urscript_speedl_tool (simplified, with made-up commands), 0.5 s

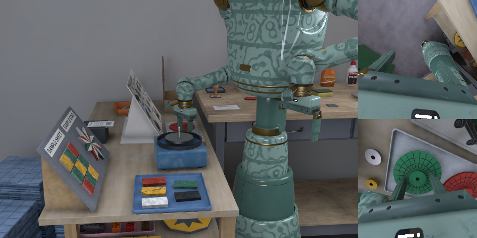R 22 593 1737, -1 100 0, -62 0 78, 58. L 359 402 1161, 0 100 0, -58 0 81, 110. Base. Camera 622, 0 29 96, 100 1 0

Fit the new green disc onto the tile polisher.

right: speedl(in_tool([0.000, 0.000, 0.007, 0.00, 0.00, 0.00]), a=5)
right: rq_move(214)
left: speedl(in_tool([0.000, 0.000, 0.000, 0.00, 0.00, 0.00]), a=5)
left: rq_move(0)
set_base([0.000, 0.000, 0.000])
